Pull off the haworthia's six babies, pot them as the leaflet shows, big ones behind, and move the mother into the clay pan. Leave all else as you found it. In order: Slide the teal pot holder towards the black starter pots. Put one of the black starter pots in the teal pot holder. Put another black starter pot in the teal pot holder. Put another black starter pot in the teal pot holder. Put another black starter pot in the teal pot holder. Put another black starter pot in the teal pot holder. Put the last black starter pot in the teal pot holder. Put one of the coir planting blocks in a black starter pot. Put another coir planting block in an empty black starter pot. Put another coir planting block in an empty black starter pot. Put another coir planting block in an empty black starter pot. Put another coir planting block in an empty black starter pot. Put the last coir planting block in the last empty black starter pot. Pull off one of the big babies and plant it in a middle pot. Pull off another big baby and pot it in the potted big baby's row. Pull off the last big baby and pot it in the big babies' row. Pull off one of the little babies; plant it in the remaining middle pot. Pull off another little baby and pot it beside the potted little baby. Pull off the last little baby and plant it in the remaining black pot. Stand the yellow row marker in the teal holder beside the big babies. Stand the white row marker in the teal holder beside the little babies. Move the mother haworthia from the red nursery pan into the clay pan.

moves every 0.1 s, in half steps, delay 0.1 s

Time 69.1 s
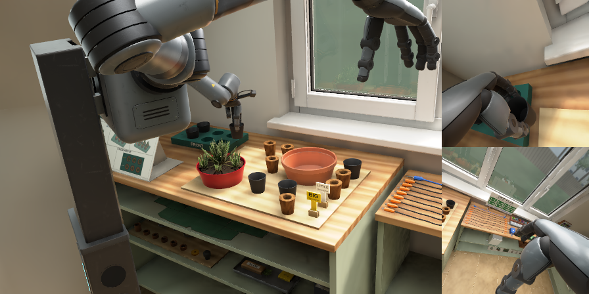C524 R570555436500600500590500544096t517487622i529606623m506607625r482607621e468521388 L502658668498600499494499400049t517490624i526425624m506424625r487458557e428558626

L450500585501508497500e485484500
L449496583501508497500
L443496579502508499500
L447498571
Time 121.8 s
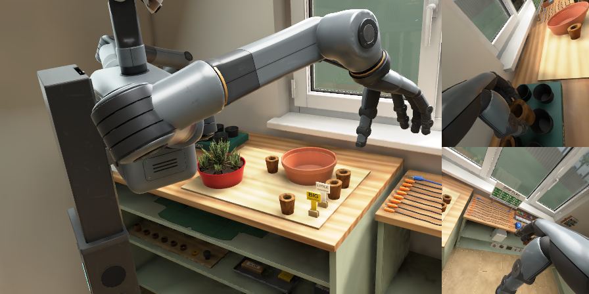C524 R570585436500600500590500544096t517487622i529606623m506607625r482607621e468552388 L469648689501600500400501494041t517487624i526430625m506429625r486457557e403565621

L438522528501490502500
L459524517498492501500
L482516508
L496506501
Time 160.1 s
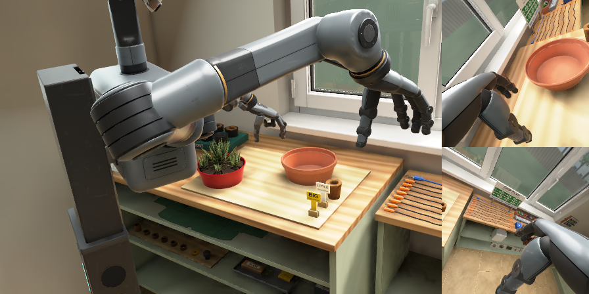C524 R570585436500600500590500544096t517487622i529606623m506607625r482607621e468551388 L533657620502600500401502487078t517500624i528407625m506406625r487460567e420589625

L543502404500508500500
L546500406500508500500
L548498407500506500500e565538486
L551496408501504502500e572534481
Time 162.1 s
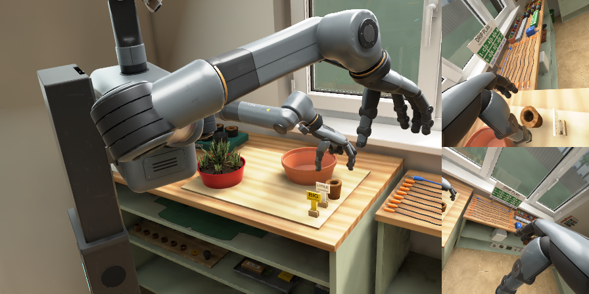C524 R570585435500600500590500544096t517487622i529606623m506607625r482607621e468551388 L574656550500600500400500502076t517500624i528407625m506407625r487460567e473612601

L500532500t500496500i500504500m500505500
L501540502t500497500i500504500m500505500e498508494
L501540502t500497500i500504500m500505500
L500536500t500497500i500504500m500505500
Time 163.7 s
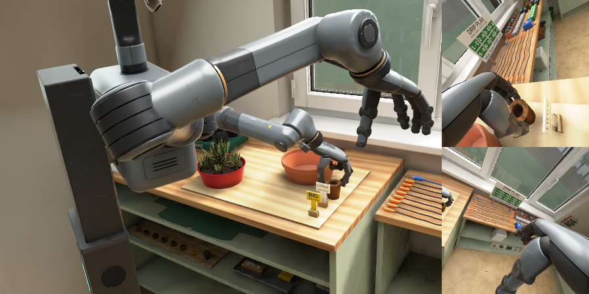C524 R570585435500600500590500544096t517487622i529606623m506607625r482607621e468551388 L574670550500600500400500502044t517489624i526429625m506428625r487460567e472616599

L500482500t501486499i500503499m500507499r500500497
L500464500
L499448503i500505499m500507498r500500497
L495438506r500500497
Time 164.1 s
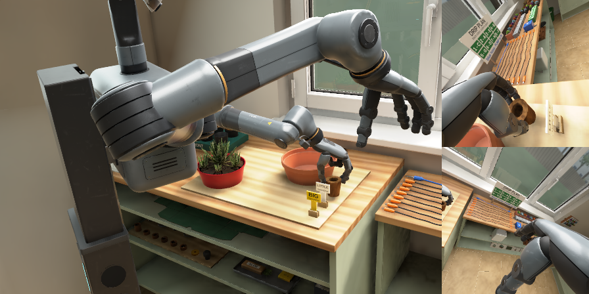C524 R570585435500600500590500544096t517487622i529606623m506607625r482607621e468551388 L574666550500600500400500502041t517486624i526428625m506429625r487460564e472615599

L484442522r500500497
L470450545e472474543
L456458565m500506498r500500497e454472553
L448458575e440472555
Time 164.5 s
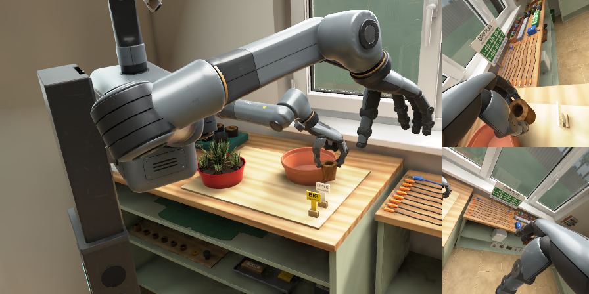C524 R570585435500600500590500544096t517487622i529606623m506607625r482607621e468551388 L569652557500600500400500502041t517487624i526428625m506430625r487460561e466608609

L443466583503500501500e431472553
L439476585r500499498e423470550
L439484585
L439490585
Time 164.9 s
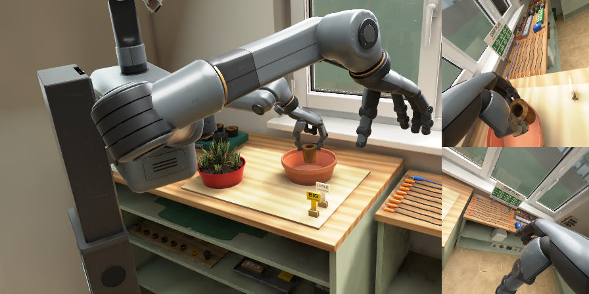C524 R570585436500600500590500544096t517487622i529606623m506607625r482607621e468552388 L558646573500600501400500502041t517487624i526428625m506429625r487459558e454604617

L438494587r500499499
L438494587501500502500
L437496585
L437498585
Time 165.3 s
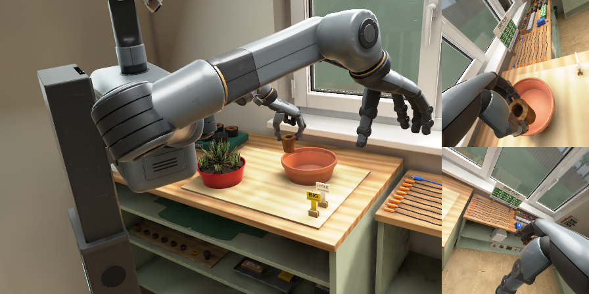C524 R570585436500600500590500544096t517487622i529606623m506607625r482607621e468552388 L544644592500600501400500502041t517487624i526428625m506429625r487458557e435596624

L438500587501498502500e427434507
L438500587
L437500585
L437502585
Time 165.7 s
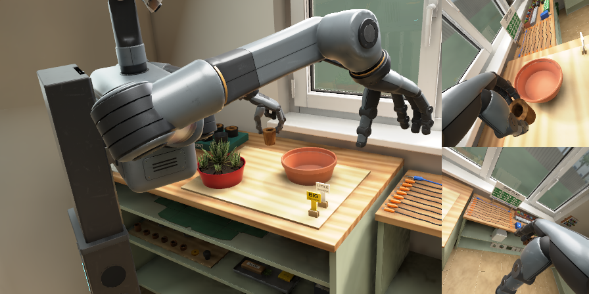C524 R570585436500600500590500544096t517487622i529606623m506607625r482607621e468552388 L530644611499600502400499501041t517487624i526428625m506429625r487458556e418582626

L438502587500498500500
L438502587
L438504587498498501500
L439504586498498501500
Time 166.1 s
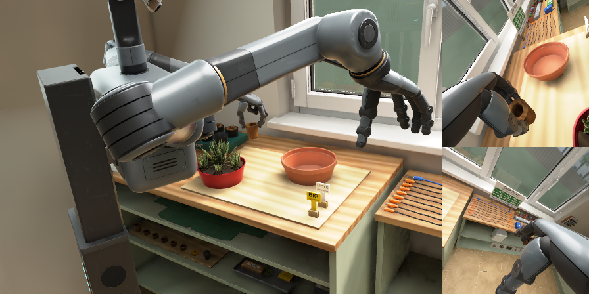C524 R570585436500600500590500544096t517487622i529606623m506607625r482607621e468552388 L516644630500600502400500501041t517487624i526428625m506429625r487458556e407567623

L439506586
L437508585500498500500
L438510587
L441512586498500501500
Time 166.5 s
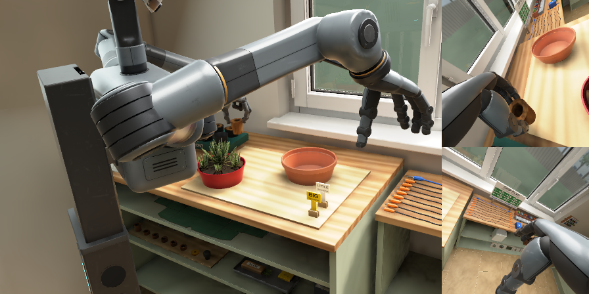C524 R570585436500600500590500544096t517487622i529606623m506607625r482607621e468552388 L502646649500600501400500499041t517487624i526428625m506429625r487458556e404559620

L442516581498500501500
L447520576
L460524559
L474524538
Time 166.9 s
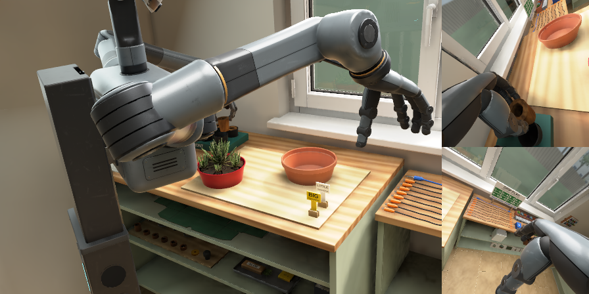C524 R570585436500600500590500544096t517487622i529606623m506607625r482607621e468552388 L489649668500600500400500499041t517487624i526428625m506429625r487458556e404561620

L486514517
hold
hold
hold
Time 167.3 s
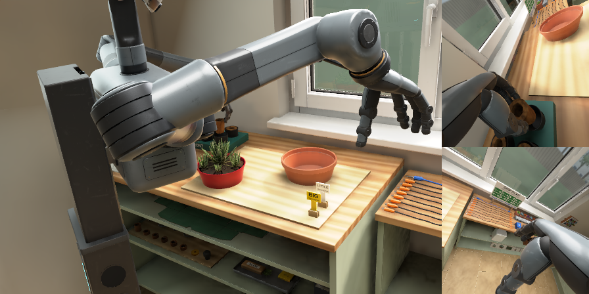C524 R570585436500600500590500544096t517487622i529606623m506607625r482607621e468552388 L486653673500600500400500499041t517487624i526428625m506429625r487458556e404564621

L501510502
L503522501
L503530501
L501532502
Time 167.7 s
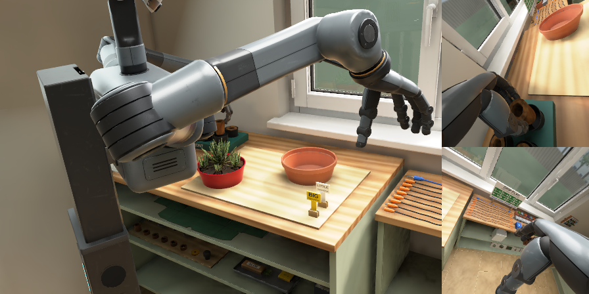C524 R570585435500600500590500544096t517487622i529606623m506607625r482607621e468552388 L486655673500600500400500499041t517487624i526428625m506429625r487458556e404566621

L500534500
L500532500
L499526498
L500516500
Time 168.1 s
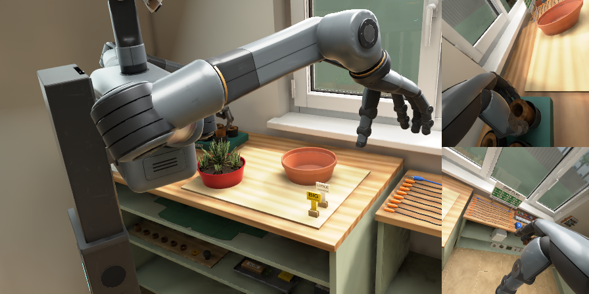C524 R570585436500600500590500544096t517487622i529606623m506607625r482607621e468552388 L486662673499600500400499499041t517487624i526428625m506429625r487458556e405571622

L500508500t499489498i500504499r500499500
hold
hold
L500500500t500491500i500503500m500505499
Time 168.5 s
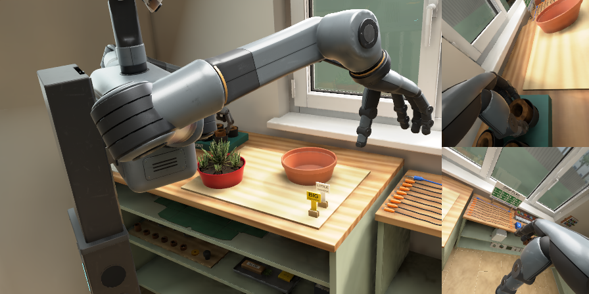C524 R570585436500600500590500544096t517487622i529606623m506607625r482607621e468552388 L486665673499600500400499499041t516487623i526429624m506429625r486457556e406573623

L500502500t501497500i500501500m500502499
Lt501500500i500499500m500499500
Lt501501500i500499500m500499500
Lt500502500i500498500m500498500
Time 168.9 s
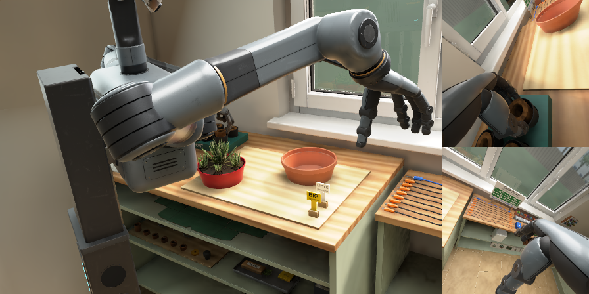C524 R570585436500600500590500544096t517487622i529606623m506607625r482607621e468552388 L486665673499600500400499499043t516488624i526428625m506429625r486457556e406573623

Lt500502500i500497500m500498500
Lt500505500i501493500m500493500r500501501
Lt500506500i501490500m500488500r500501505
Lt500503500i501491500
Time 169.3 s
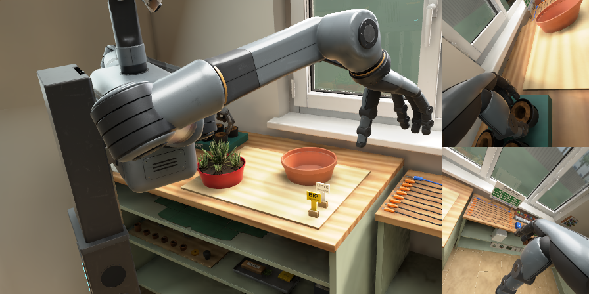C524 R570585436500600500590500544096t517487622i529606623m506607625r482607621e468552388 L486665673499600500400499499049t516490624i526424625m506425625r486457557e406573623

Lt500499500r500501505
L500498500r500501505
R500494500e500494500 L500492500r500501505e503486501
R500482500e500482500 L500482500e503476501
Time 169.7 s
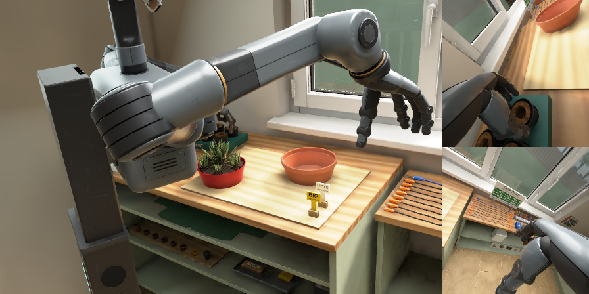C524 R570585436500600500590500544096t517487622i529606623m506607625r482607621e468552388 L486665673499600500400499499061t517492624i527415625m506415625r487459563e406573623

R500470500e500468500 L500468500e500466500
R500458500e500460500 L497460499e500460500
R500450500e502460499 L498450501e497452499
R499450498e502460499 L500452500e497454499
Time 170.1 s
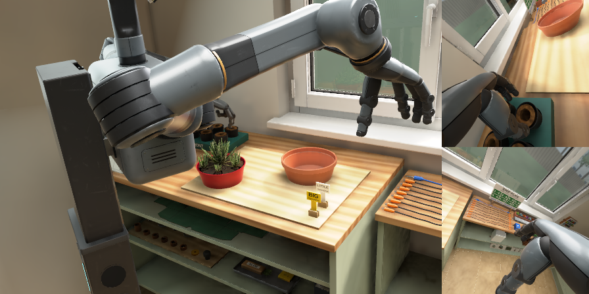C524 R570578436500600500590500544096t517487622i529606623m506607625r482607621e468545388 L486658673499600500400499499060t517492624i527415625m506415625r487459566e406566623

R500454500e500458500 L502454499e500456500
R500458500e500460500 L500458500e500458500
R500464500e498460501 L500462500e500462500
R498462501e498462501 L500462500e500462500
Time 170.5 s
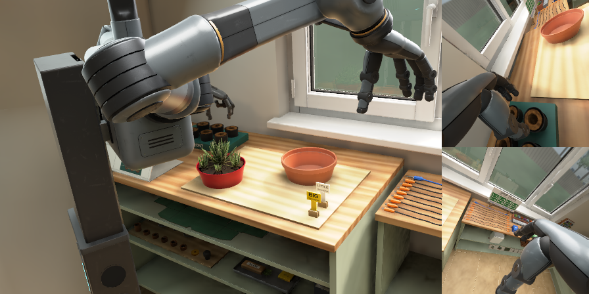C524 R570568435500600500590500544096t517487622i529606623m506607625r482607621e468536388 L486648673499600500400499499060t517492624i527415625m506415625r487459566e406556623

R498462501e500464500 L500464500e500464500
R500464500e500464500 L500462500e498464501
R500466500e500462500 L500464500e500464500
R500462500e500460500 L500462500e500460500
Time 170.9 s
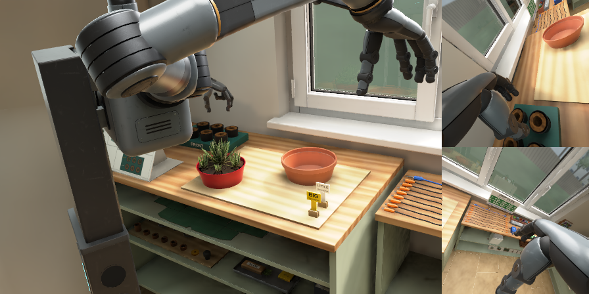C524 R569559436500600500590500544096t517487622i529606623m506607625r482607621e468528388 L486639673500600500400500499060t517492624i527415625m506415625r487459566e406548623

R500460500e500460500 L500462500e500460500
R500460500e500460500 L500462500e500460500
R500460500e500460500 L500460500e500460500
R500466500e498460501 L500464500e500464500
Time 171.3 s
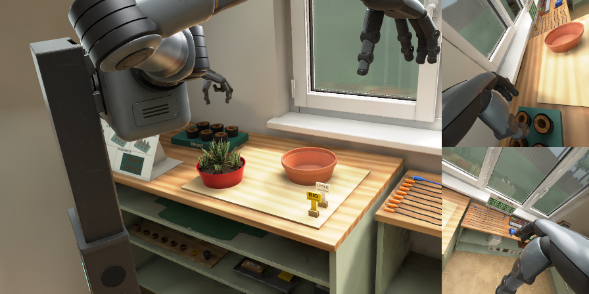C524 R570551436500600500590500544096t517487622i529606623m506607625r482607621e468519388 L486631673499600500400499499060t517492624i527415625m506415625r487459566e406539623

R500476500e496464501 L500476500e501472502
Re498480501 L500490500
hold
hold
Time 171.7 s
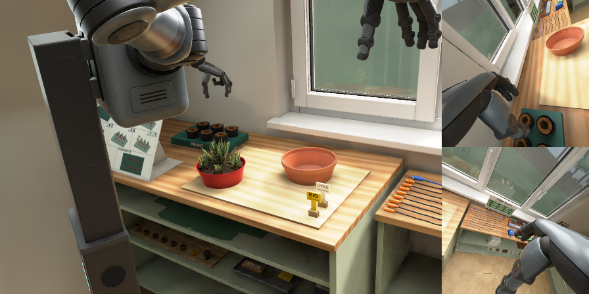C524 R569546436500600500590500544096t517487622i529606623m506607625r482607621e468512388 L486626673499600500400499499060t517492624i527415625m506415625r487459566e406533623

hold
hold
L508494487t500498500i500502500m500502500
L519492475t500497500i500501500
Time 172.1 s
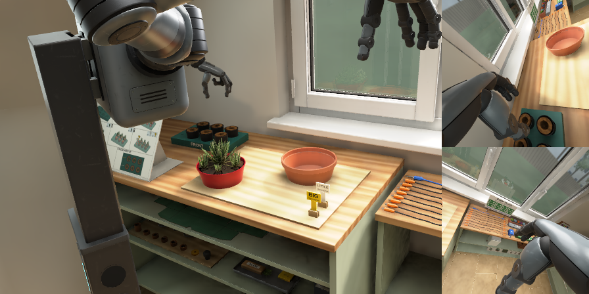C524 R570546436500600500590500544096t517487622i529606623m506607625r482607621e468512388 L486626673499600500400499499060t517492624i527415625m506415625r487459566e406533623

L536496455t500493500i500503500m500503499r500500499
L553500437t500499500i500501500m500501500r500501500
L560502426t500496500i500503500m500503500
L563504421t500501500i500501500m500501500r500500501
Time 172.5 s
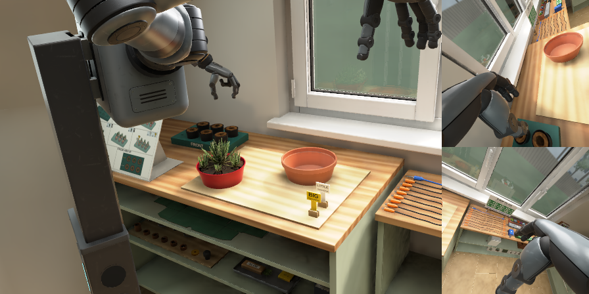C524 R569546436500600500590500544096t517487622i529606623m506607625r482607621e468512388 L495625662499600500400499499053t517487624i527417625m506417625r487460566e406531623

L563512421t500501500
L563518421m500499500
L562526424
L560532424
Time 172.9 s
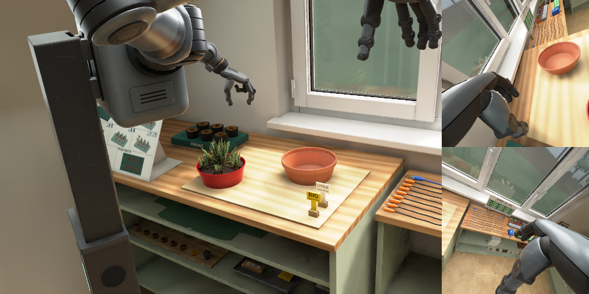C524 R569546436500600500590500544096t517487622i529606623m506607625r482607621e468512388 L510628644499600500400499499053t517488624i527418625m506418624r487460567e410535624

L556540425
L552544427502498499500
L543544423512496498500e512594486
L533540420522494497500e500606473
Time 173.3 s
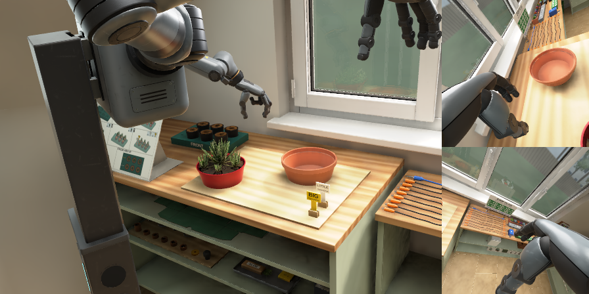C524 R570546436500600500590500544096t517487622i529606623m506607625r482607621e468512388 L522637627499600502400499498053t517488624i527418625m506418625r487460567e416549625

L516532419529496493500
L502524420532504490500
L488520422533502492500
L478516425534496493500
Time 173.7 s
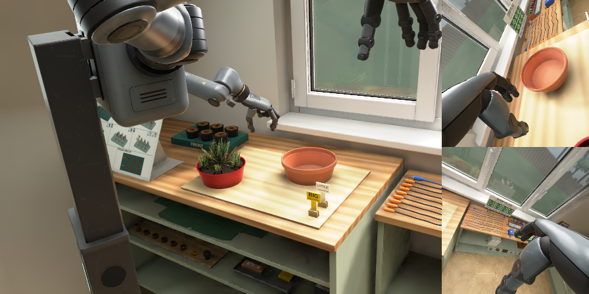C524 R570546436500600500590500544096t517487622i529606623m506607625r482607621e468512388 L524644608505597526400506497053t517488624i527418625m506418625r487460567e414574616

L479508433530488497500
L480506443526480502500
L482504455523472505500
L482502462519470507500
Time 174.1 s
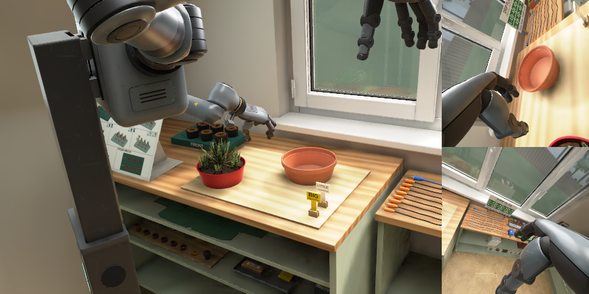C524 R569546436500600500590500544096t517487622i529606623m506607625r482607621e468512388 L519645596499589545402507484053t517488624i527418625m506418625r487460567e414587606

L483502466516468510500
L483502468514468512500
L483502466512468513500
L482504464512468513500
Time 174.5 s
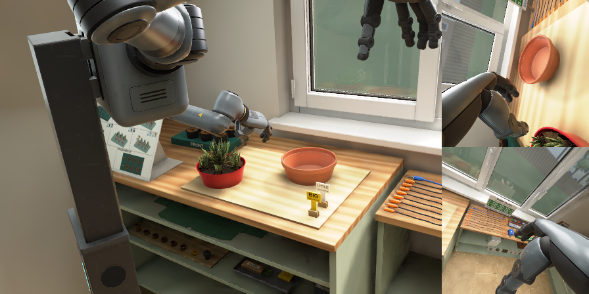C524 R570546436500600500590500544096t517487622i529606623m506607625r482607621e468512388 L516645589484585551407504464053t517488624i527418625m506418625r487460567e420595599

L479508461512468513500e544532454
L475510460512470513500
L473512469512478511500
L474516479509486510500
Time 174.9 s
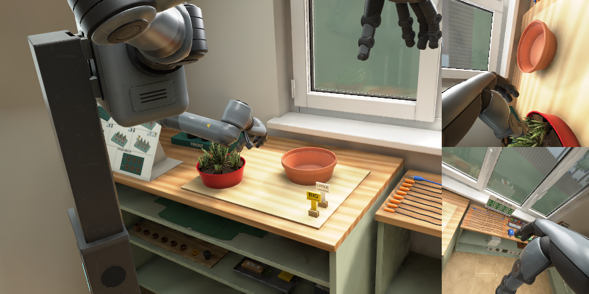C524 R570546435500600500590500544096t517487622i529606623m506607625r482607621e468512388 L510646581465578552418501443053t517488624i527418625m506418625r487460567e428603588

L482512489506492506500
hold
L500502500
hold
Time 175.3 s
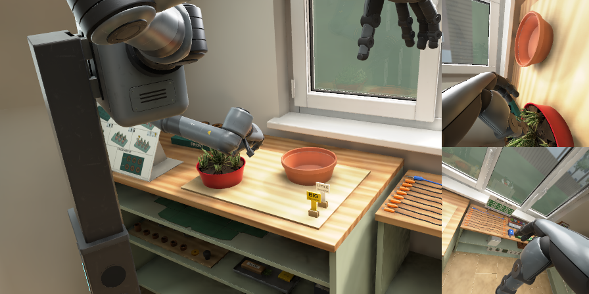C524 R569546436500600500590500544096t517487622i529606623m506607625r482607621e468512388 L507648579460574553421501439053t517488624i527418625m506418625r487460567e430605584

hold
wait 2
L501500502
hold
hold
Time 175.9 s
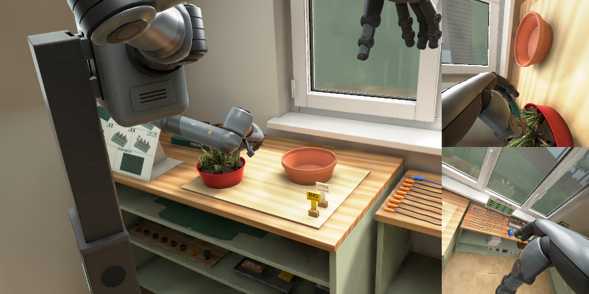C524 R570546436500600500590500544096t517487622i529606623m506607625r482607621e468512388 L507648579460574553421501439053t517488624i527418625m506418625r487460567e430605584

hold
L496512508500498500500t500495500i500504500m500504500
L490526516500494500500i500505500m500505500
L486536523500490500500t500495500i500505500m500505500
L483540526498490501500t500496500i500505500m500505500
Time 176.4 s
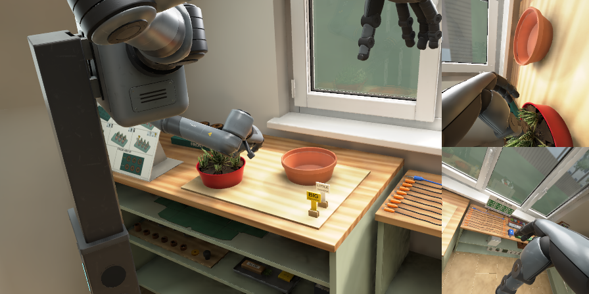C524 R570546435500600500590500544096t517487622i529606623m506607625r482607621e468512388 L506651581459574552422501438047t517485624i526421625m506421625r487460567e429605584

L479540528498494501500t500496500i500505500m500505500
L479538526500496500500t500496500i500505500m500505500
L481530521t500496500i500505500m500505500
L486520515t500496500i500505500m500505500
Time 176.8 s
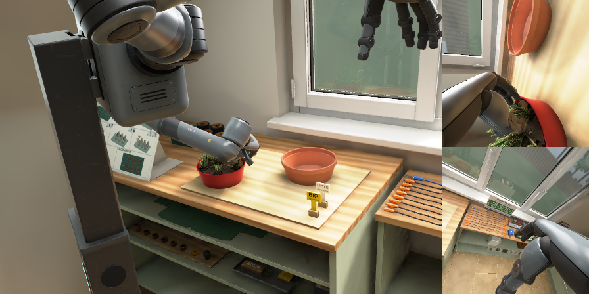C524 R570546436500600500590500544096t517487622i529606623m506607625r482607621e468512388 L502660586455574550425500433037t517481624i526427625m506427625r487460567e426605584

L492510509t500501500i500505500m500505500
Li500505500m500505500
Li500505500m500505500
Li500505500m500505500
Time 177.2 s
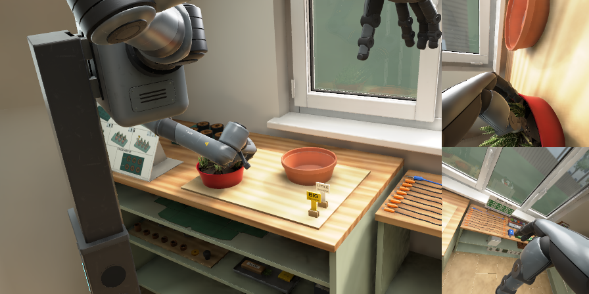C524 R569546436500600500590500544096t517487622i529606623m506607625r482607621e468512388 L500663588455575550426500433030t517480624i525434625m506433625r487460567e424604585

Li500505500m500505500
Li499505500m500505500
L500500500i499505500m500505500
Li500501500m500505500
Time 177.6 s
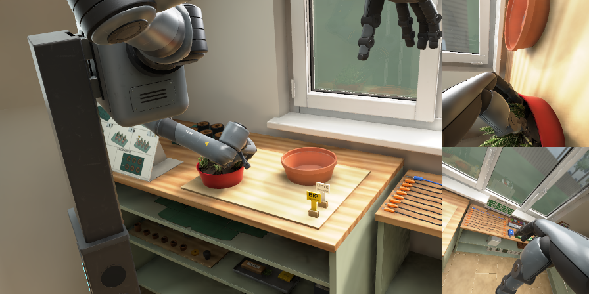C524 R570546436500600500590500544096t517487622i529606623m506607625r482607621e468512388 L500663588455575550426500433025t517481624i525439625m506439625r487460567e424604585

Lt500494499i500502499m500501499r500500499
Lt501488498i500504498m500503498r500500497
Lt501486498i500506498m500504497
Lt501488498r500500497
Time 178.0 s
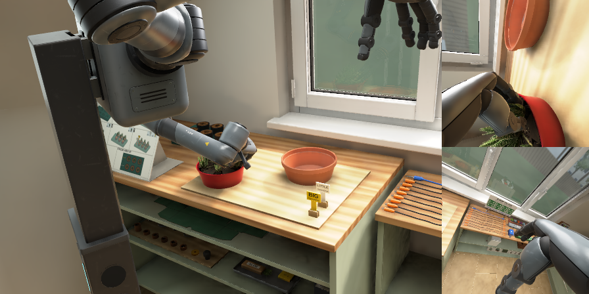C524 R570546436500600500590500544096t517487622i529606623m506607625r482607621e468512388 L500663588455575550426500433021t517479623i525441625m506441625r487459565e424604585

Lt501488498i499507498m500506497r500500497
Lr500500497
Lt501488498r500500497
L500498500t501487498r500500497
L500488500
L500476500i499507498m500506498r500499497
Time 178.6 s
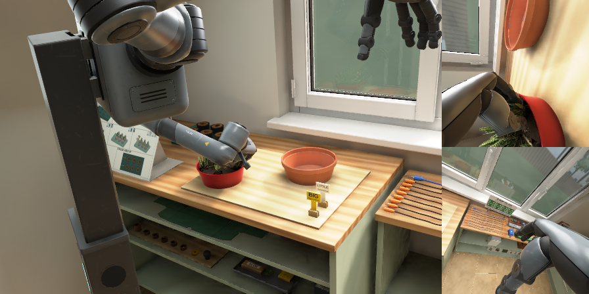C524 R570546436500600500590500544096t517487622i529606623m506607625r482607621e468512388 L500663588455575550425500433020t517478624i525441625m506441624r487459560e424604585

L502470499t501485497i499508497m500507497e502496512
L501470497t501484497i499509497m500508497
L501478497t501484496m500508496r500499499
Li499509497
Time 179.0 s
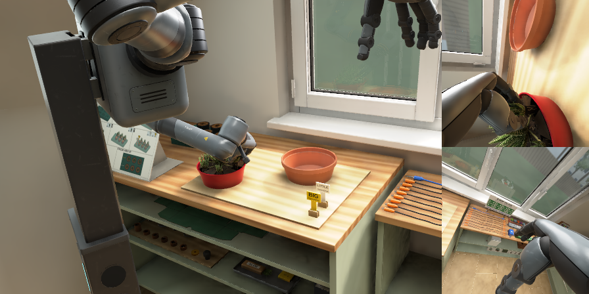C524 R570546436500600500590500544096t517487622i529606623m506607625r482607621e468512388 L500657588456575550425500433019t517477624i525441625m506441624r487458557e423604587

Lr500499499
hold
L500498500
L501482497
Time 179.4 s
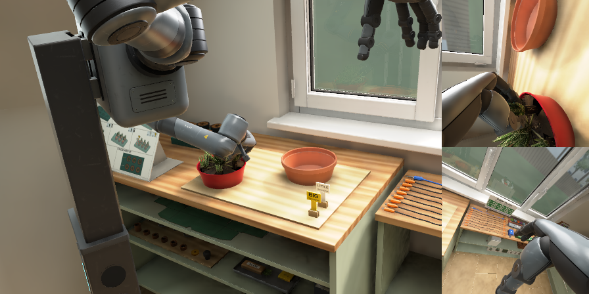C524 R570546436500600500590500544096t517487622i529606623m506607625r482607621e468512388 L500657588455575550426500433019t517477623i525441625m506441624r486457556e423604587

L505464496
L511450494
L518444492
L526450496
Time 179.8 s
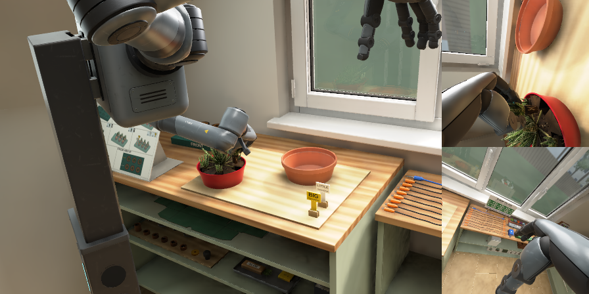C524 R569546436500600500590500544096t517487622i529606623m506607625r482607621e468512388 L501650587456575549425500433019t517477623i525441625m506441624r486457556e424603587

L532464509
L541484535
L544502559e526484523
L536512581
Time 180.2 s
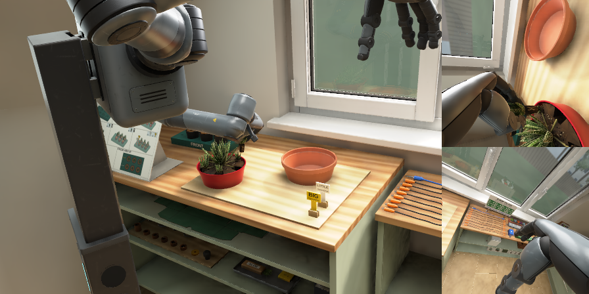C524 R570546435500600500590500544096t517487622i529606623m506607625r482607621e468512388 L510642592455574549426500433019t517477623i525441625m506441624r486457556e432602590

L522516594
L501514602499500498500
L487510605499498498500
L477508604499496498500e466474538
